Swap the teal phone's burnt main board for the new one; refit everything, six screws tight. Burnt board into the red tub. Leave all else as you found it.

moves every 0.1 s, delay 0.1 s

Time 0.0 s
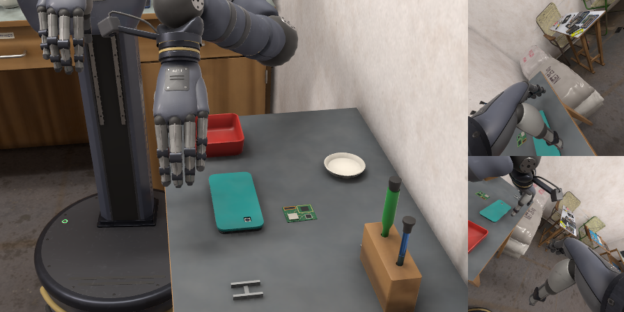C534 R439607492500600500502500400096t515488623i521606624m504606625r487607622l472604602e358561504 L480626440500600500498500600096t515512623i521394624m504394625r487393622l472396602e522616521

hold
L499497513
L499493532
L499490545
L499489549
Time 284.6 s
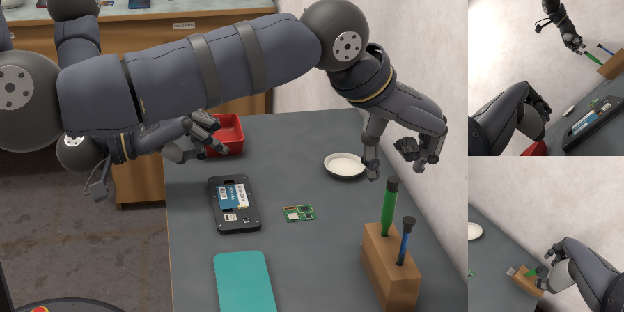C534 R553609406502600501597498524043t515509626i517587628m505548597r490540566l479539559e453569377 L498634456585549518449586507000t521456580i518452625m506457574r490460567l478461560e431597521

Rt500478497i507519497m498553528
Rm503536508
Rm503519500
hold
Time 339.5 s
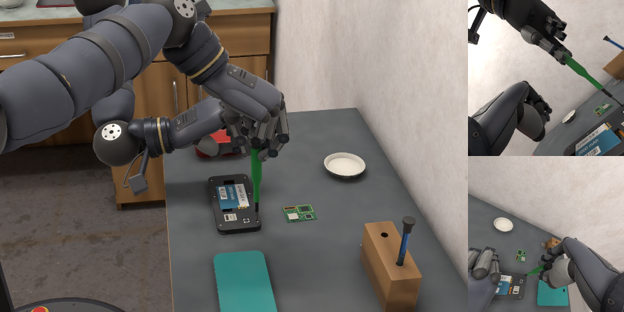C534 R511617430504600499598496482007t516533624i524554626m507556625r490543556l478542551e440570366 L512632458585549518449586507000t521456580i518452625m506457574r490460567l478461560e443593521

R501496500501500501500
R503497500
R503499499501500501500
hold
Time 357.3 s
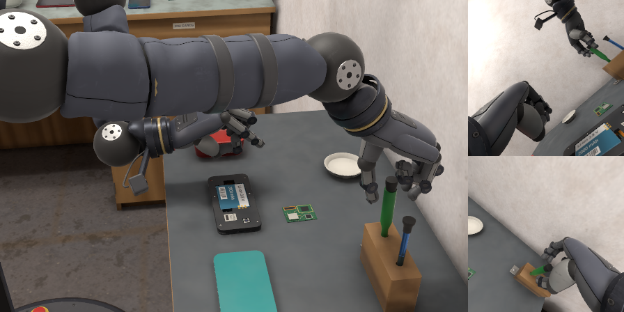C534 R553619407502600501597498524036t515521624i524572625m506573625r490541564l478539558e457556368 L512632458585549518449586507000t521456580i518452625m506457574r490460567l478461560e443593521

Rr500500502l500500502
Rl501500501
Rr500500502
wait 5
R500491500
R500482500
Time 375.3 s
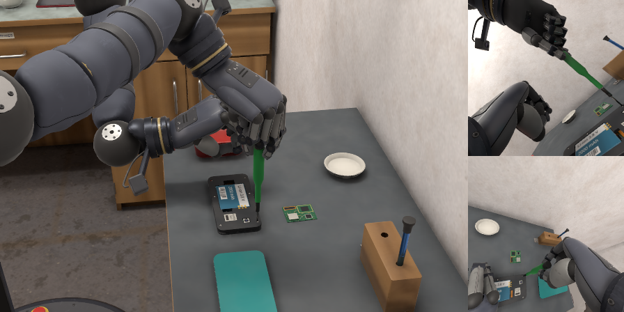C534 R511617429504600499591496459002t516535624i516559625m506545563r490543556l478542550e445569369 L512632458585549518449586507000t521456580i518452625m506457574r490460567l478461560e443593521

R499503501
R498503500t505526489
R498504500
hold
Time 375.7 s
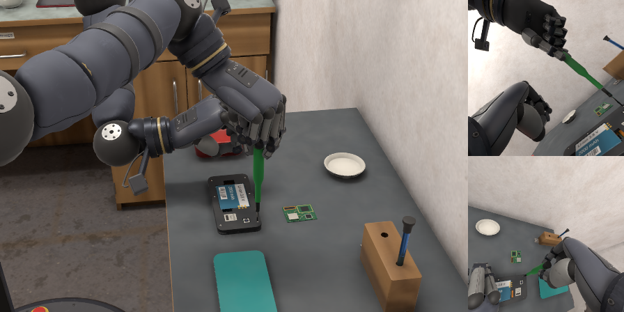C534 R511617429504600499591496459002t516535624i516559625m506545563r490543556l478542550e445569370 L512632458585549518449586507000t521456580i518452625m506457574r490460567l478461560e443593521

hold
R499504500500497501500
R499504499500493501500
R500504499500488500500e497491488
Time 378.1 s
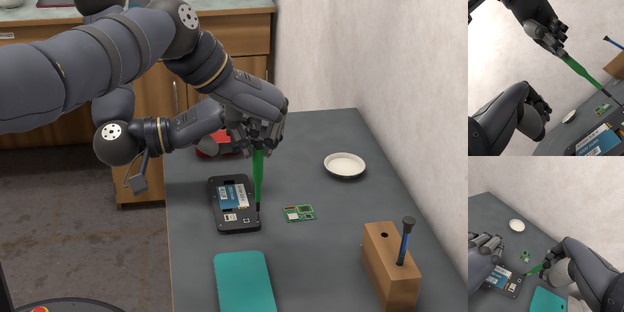C534 R511617429504600501599496510002t518535624i516559625m506545563r490543556l478542550e441559358 L512632458585549518449586507000t521456580i518452625m506457574r490460567l478461560e443593522

R500499500
R500497500500501500500
R501496500500507501500
R501497501500515501500e508506510
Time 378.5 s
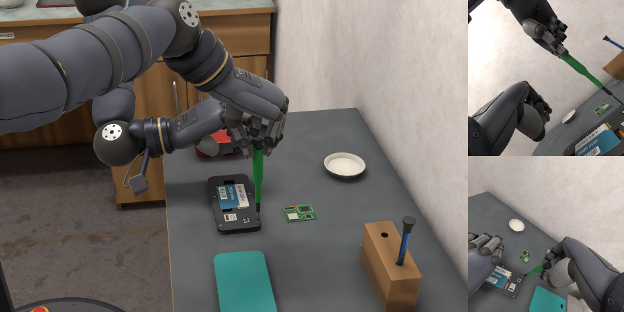C534 R511616429503600501600497506002t514534624i516558625m506545563r490543556l478542550e442560359 L512632458585549518449586507000t521456580i518452625m506457574r490460567l478461560e443593522

R501498501500524501500t504526489
R500499501500530500500
R499500501499528500500
R499500501499521500500
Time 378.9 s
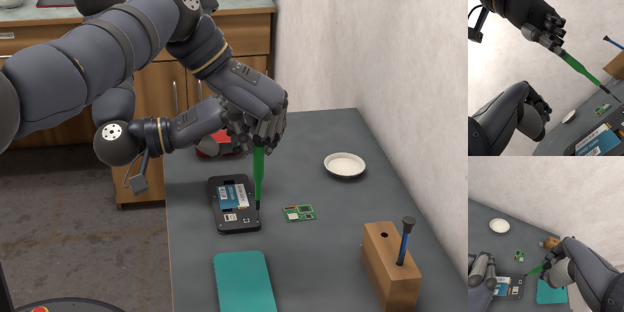C534 R511616429503600501596498472002t514534624i516558625m506545563r490543556l478542550e444564364 L512632458585549518449586507000t521456580i518452625m506457574r490460567l478461560e443593522

R500500500500511500500
R500501500
hold
R500501500
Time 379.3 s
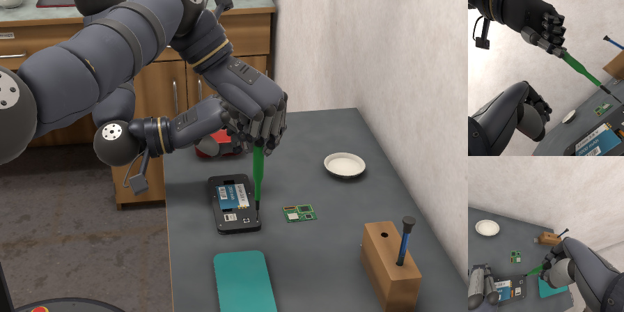C534 R511616429503600500591498459002t514535624i516558625m506545563r490543556l478542550e446568369 L512632458585549518449586507000t521456580i518452625m506457574r490460567l478461560e443593522

R500501500
Rt506526489
hold
hold
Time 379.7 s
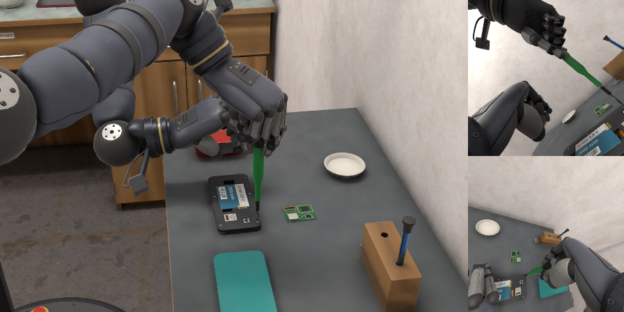C534 R511616429503600500591498459002t515534624i516558625m506545563r490543556l478542550e446568369 L512632458585549518449586507000t521456580i518452625m506457574r490460567l478461560e443593522

R500500501
R500501502
R500502502
hold
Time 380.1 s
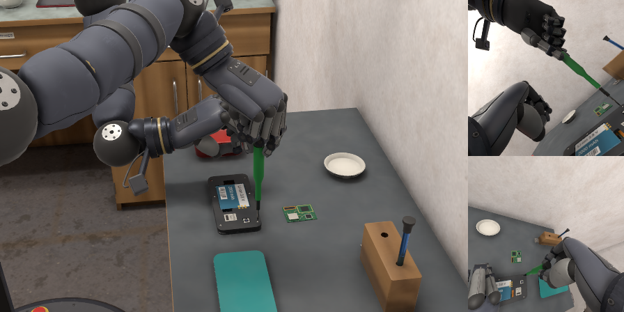C534 R511616430503600500591498459002t516534624i516558625m506545563r490543556l478542550e446568370 L512632458585549518449586507000t521456580i518452625m506457574r490460567l478461560e443593522

R500501500
hold
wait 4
R500501499
hold
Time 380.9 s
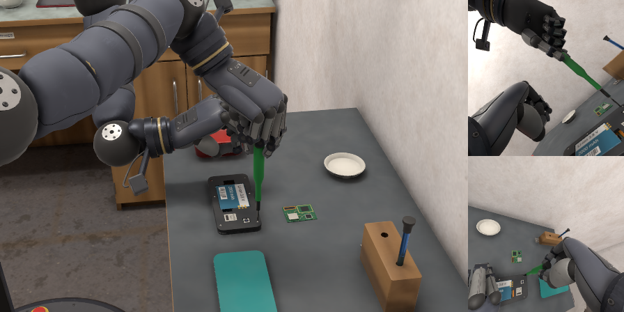C534 R512617430503600500591498459002t516534624i516558625m506545563r490543556l478542550e446569370 L512632458585549518449586507000t521456580i518452625m506457574r490460567l478461560e443593522

hold
hold
R500499500
R500497500
R500497500
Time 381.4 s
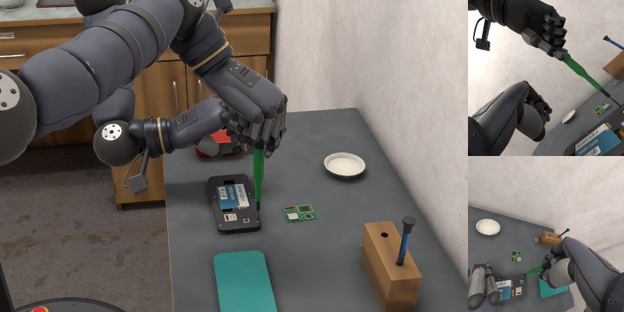C534 R511617429502600500591498459002t516534624i516558625m506545563r490543556l478542550e446569370 L512632458585549518449586507000t521456580i518452625m506457574r490460567l478461560e443593522

R499499499
hold
hold
R500500500
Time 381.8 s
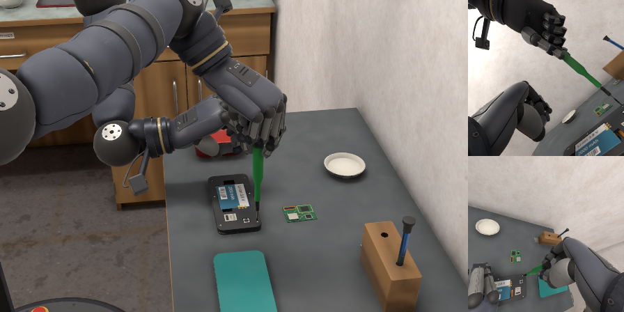C534 R511616429503600500591498459002t516534624i516558625m506545563r490543556l478542550e446568369 L512632458585549518449586507000t521456580i518452625m506457574r490460567l478461560e443593522

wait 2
R500501501
hold
R500501501
R500501500
R500501500
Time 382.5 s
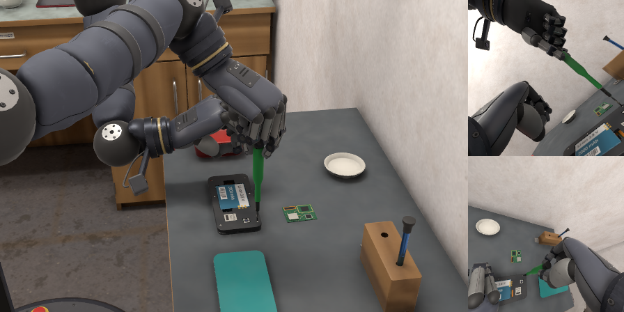C534 R511617429503600500591498459002t516534624i516558625m506545563r490543556l478542550e446569369 L512632458585549518449586507000t521456580i518452625m506457574r490460567l478461560e443593522

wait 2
R500499500
R500498500
hold
R500500500
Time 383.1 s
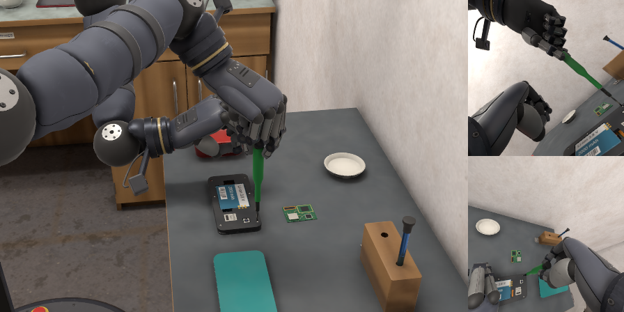C534 R511617429503600500591498459002t516534624i516558625m506545563r490543556l478542550e446569369 L512632458585549518449586507000t521456580i518452625m506457574r490460567l478461560e443593522

R500501500
R500502500
hold
hold
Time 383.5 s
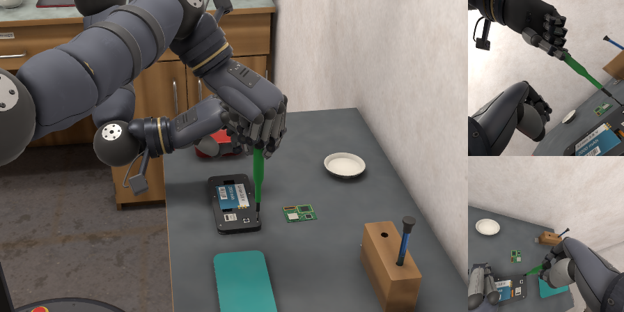C534 R511617429503600500591498459002t516534624i516558625m506545563r490543556l478542550e446569369 L512632458585549518449586507000t521456580i518452625m506457574r490460567l478461560e443593522

hold
R499501500e502497499
R499502500
R499503500
R499504500
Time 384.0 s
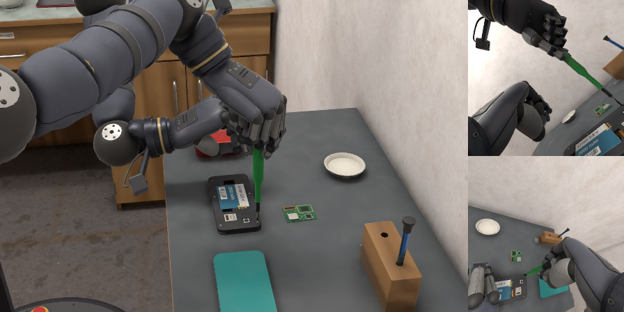C534 R511617429503600500591497459002t516534624i516558625m506545563r490543556l478542550e446568369 L512632458585549518449586507000t521456580i518452625m506457574r490460567l478461560e443593521

R498505500
R498506500
hold
hold
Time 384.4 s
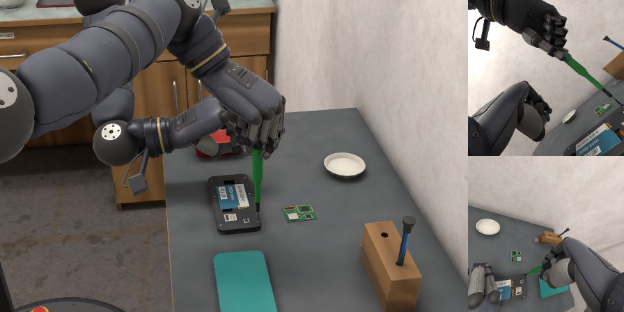C534 R511617429503600500591497459002t516535624i516558625m506545563r490543556l478542550e446568369 L512632458585549518449586507000t521456580i518452625m506457574r490460567l478461560e443593521

R499506499500496501500
R499506499499492501500
R499506499499491501500
R499506499500491501500
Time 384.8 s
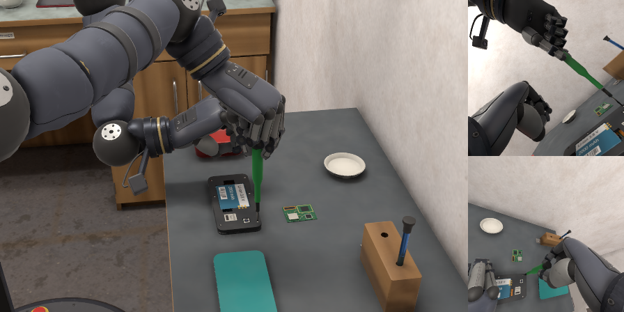C534 R511617429503600500594497467002t517535624i516558625m506545563r490543556l478542550e445567367 L512632458585549518449586507000t521456580i518452625m506457574r490460567l478461560e443593521

hold
R499506499500498501500
hold
hold
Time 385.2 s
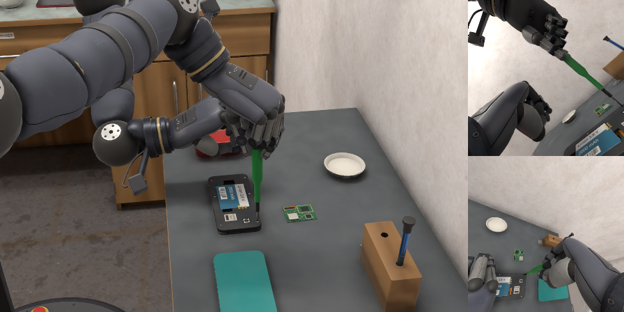C534 R511617429503600500596497472002t517535624i516558625m506545563r490543556l478542550e445566366 L512632458585549518449586507000t521456580i518452625m506457574r490460567l478461560e443593521

R500506499500496501500
R500506499500492501500
R499506499500490501500
R499505499500491501500
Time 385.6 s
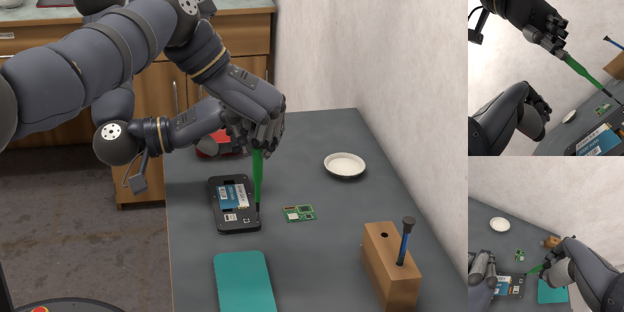C534 R511617429503600500598497479002t518535624i516558625m506545563r490543556l478542550e444565365 L512632458585549518449586507000t521456580i518452625m506457574r490460567l478461560e443593521

hold
R500506499500498500500
Rt500526489
hold
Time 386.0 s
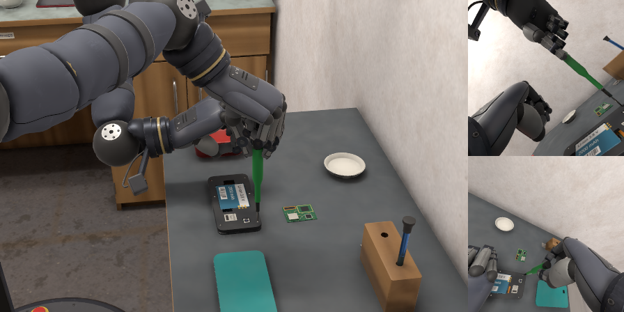C534 R511617429504600501599497485002t518535624i516558625m506545563r490543556l478542550e443563363 L512632458585549518449586507000t521456580i518452625m506457574r490460567l478461560e443593521

R499506500500499501500
R499506499499496501500
R500505499499493501500
R500505499500491501500
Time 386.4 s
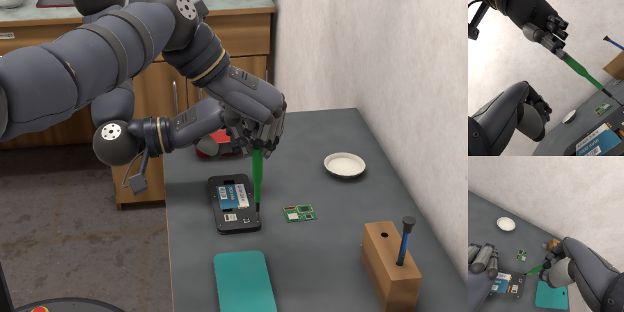C534 R511617429503600500600497491002t518535624i516558625m506545563r490543556l478542550e443563362 L512632458585549518449586507000t521456580i518452625m506457574r490460567l478461560e443593521

R500506499500491501500
R499506499500494501500
hold
hold
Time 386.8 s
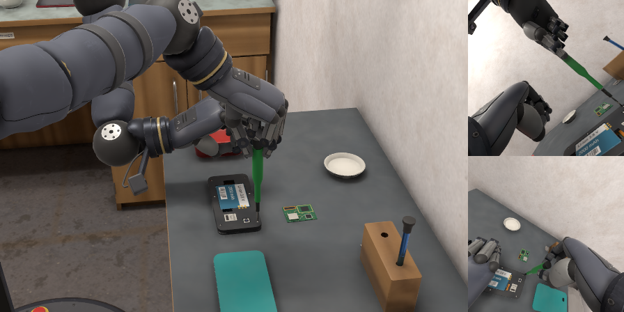C534 R511617429503600501600497499002t518535624i516558625m506545563r490543556l478542550e442561360 L512632458585549518449586507000t521456580i518452625m506457574r490460567l478461560e443593521

hold
R500506499500496501500
R500505498500492501500
R499505498500491500500t499526489
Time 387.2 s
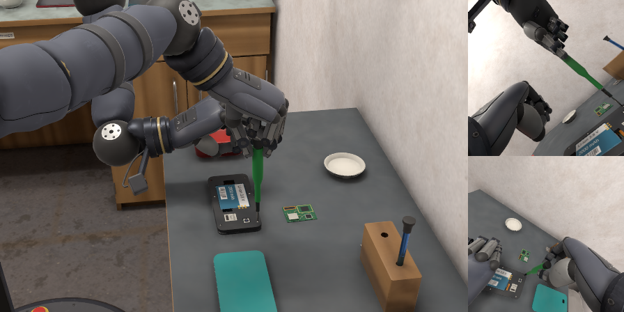C534 R511617429503600501600497503002t518535624i516558625m506545563r490543556l478542550e442561360 L512632458585549518449586507000t521456580i518452625m506457574r490460567l478461560e443593521

R499506499500491500500
hold
R500505499499498501500
Re502498500
